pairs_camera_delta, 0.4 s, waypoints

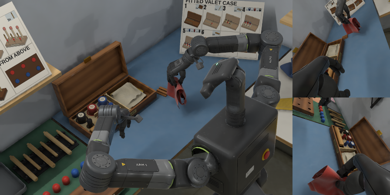R 137 -58 1995, 5 72 69, -99 12 -6, 0, tips 13 34 125, 25 47 125, 6 49 126, -10 43 56, -22 42 51. L -87 132 1769, 5 72 69, -19 68 -70, 43, tips 15 -18 124, 24 -76 125, 6 -76 125, -10 -40 66, -21 -40 59. Base. Camera 1496, -5 -72 -69

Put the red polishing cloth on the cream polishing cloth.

R: position x=-56 y=+11 z=-23 rotation rx=+1.4 ry=+19.7 rz=+19.0 thumb thumb_x=+5 thumb_y=+32 thumb_z=-14 index index_x=-7 index_y=-13 index_z=-6 middle middle_x=-2 middle_y=-15 middle_z=-8 ring ring_x=+0 ring_y=+0 ring_z=-1 little little_x=+0 little_y=+0 little_z=+0 | L: position x=+0 y=+0 z=+0 grip=+1 thumb thumb_x=+0 thumb_y=+0 thumb_z=-1 index index_x=-1 index_y=+0 index_z=-1 middle middle_x=+0 middle_y=+0 middle_z=+0 ring ring_x=+0 ring_y=+0 ring_z=+0 little little_x=+0 little_y=+0 little_z=+0 | base forward=+0 left=+0 turn_left=+0.0
